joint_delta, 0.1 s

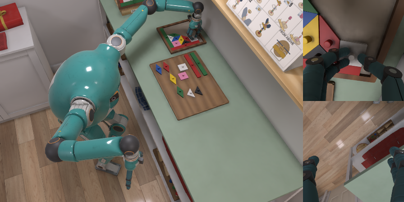R joints 37 124 8 92 -56 103 106, 407 -452 247, 0 0 -100, 0 100 0, 126, tips 0 -75 146, 12 74 147, -12 74 147. L joints 105 99 -90 63 -71 82 30, 483 631 34, 0 0 -100, 72 70 0, 14, tips 0 16 145, 12 -15 146, -12 -15 147. Torso joints 374. Base. Camera 620 -884 1443, -16 54 -82, 96 26 -1

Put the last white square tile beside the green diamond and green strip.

R501500500500500500500500 L507502505498495511501501t500500500m500500500 B500500500
